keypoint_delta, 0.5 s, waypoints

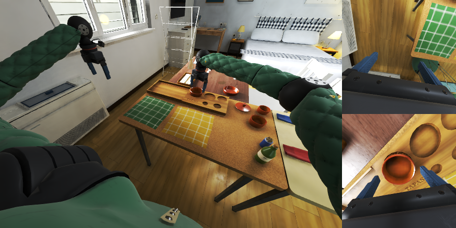R 197 446 752, 0 100 -1, 59 -1 -81, 110. L -396 287 620, 0 100 0, 88 0 -48, 110. Base. Camera 526, 0 69 72, 100 0 0

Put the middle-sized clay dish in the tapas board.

R571476436504501495498501506 L500500500500500500500500500 B500501500
